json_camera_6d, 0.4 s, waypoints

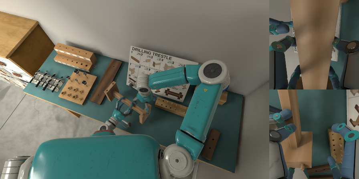R 62 69 909, 8 45 89, 99 -17 0, 93, tips 0 -54 123, 53 0 123, 0 53 123, -69 0 121. L -40 84 971, 58 -74 33, 61 67 43, 79, tips 0 48 123, 44 0 122, 0 -44 122, -49 0 122. Base. Camera 1025, -7 -44 -90
{"right": {"position": [0.062, 0.069, 0.909], "rotation": [-0.148, -0.876, 0.459, 0.986, -0.169, -0.005], "gripper": 0.093, "thumb": [0.000, -0.054, 0.123], "index": [0.053, 0.000, 0.123], "middle": [0.000, 0.053, 0.123], "ring": [-0.069, 0.000, 0.121]}, "left": {"position": [-0.040, 0.084, 0.971], "rotation": [0.538, 0.047, -0.842, 0.610, 0.667, 0.428], "gripper": 0.079, "thumb": [0.000, 0.048, 0.123], "index": [0.044, 0.000, 0.122], "middle": [0.000, -0.044, 0.122], "ring": [-0.049, 0.000, 0.122]}, "base": [0.000, 0.000, 0.000]}

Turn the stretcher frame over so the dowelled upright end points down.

{"right": {"position": [0.090, 0.061, 0.902], "rotation": [-0.162, -0.880, 0.446, 0.984, -0.178, 0.006], "gripper": 0.094, "thumb": [0.000, -0.054, 0.123], "index": [0.054, 0.000, 0.123], "middle": [0.000, 0.054, 0.123], "ring": [-0.041, 0.000, 0.123]}, "left": {"position": [-0.001, 0.088, 0.909], "rotation": [0.612, 0.145, -0.777, 0.526, 0.659, 0.537], "gripper": 0.063, "thumb": [0.000, 0.001, 0.103], "index": [-0.015, 0.000, 0.085], "middle": [0.000, 0.015, 0.084], "ring": [0.013, 0.000, 0.086]}, "base": [0.000, 0.000, -0.001]}
